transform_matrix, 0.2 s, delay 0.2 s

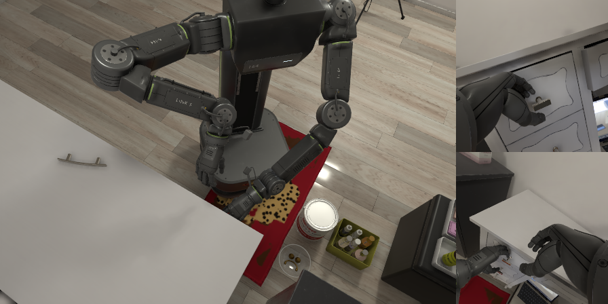R 441 -259 282, 15 13 -98, 71 -70 1, 34, tips 13 16 105, 18 62 105, 3 62 105, -11 63 103, -23 65 92. L 491 -253 91, -6 -63 -77, -62 63 -47, 43, tips 13 -12 105, 17 -67 105, 2 -69 104, -10 -70 102, -23 -70 92. Camera 828 -357 1131, -47 15 -87, 24 97 4
right matrix: 0.688 0.710 0.149 0.441 0.698 -0.704 0.131 -0.259 0.198 0.014 -0.980 0.282; gripper: 0.034; thumb: 0.013 0.016 0.105; index: 0.018 0.062 0.105; middle: 0.003 0.062 0.105; ring: -0.011 0.063 0.103; little: -0.023 0.065 0.092
left matrix: -0.782 -0.621 -0.055 0.491 -0.453 0.626 -0.634 -0.253 0.429 -0.471 -0.771 0.091; gripper: 0.043; thumb: 0.013 -0.012 0.105; index: 0.017 -0.067 0.105; middle: 0.002 -0.069 0.104; ring: -0.010 -0.070 0.102; little: -0.023 -0.070 0.092

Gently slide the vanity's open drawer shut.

right matrix: 0.688 0.710 0.149 0.441 0.698 -0.704 0.131 -0.258 0.198 0.014 -0.980 0.281; ring: -0.010 0.063 0.103
left matrix: -0.783 -0.618 -0.064 0.458 -0.447 0.632 -0.633 -0.206 0.432 -0.467 -0.771 0.124; gripper: 0.054; thumb: 0.013 -0.008 0.105; index: 0.017 -0.070 0.105; middle: 0.002 -0.075 0.104; ring: -0.011 -0.073 0.102; little: -0.023 -0.073 0.092
